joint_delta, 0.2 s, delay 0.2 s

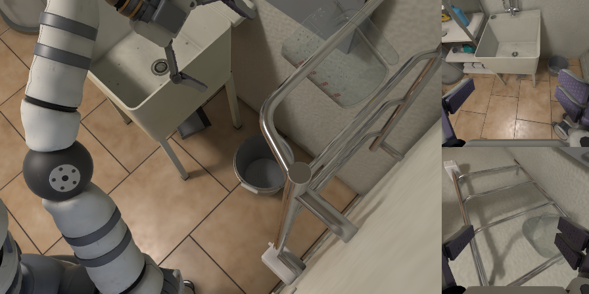R joints 155 -21 -48 47 -4 -100 103, 375 -354 1278, -8 -71 -70, 72 -53 45, 120. L joints 157 76 88 127 111 83 21, 312 233 1170, 69 -32 -65, -54 -82 -18, 120. Torso joints 442. Camera 14 -420 1773, 37 12 -92, 6 -99 -10

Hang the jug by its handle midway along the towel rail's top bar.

R500500501500501497500500
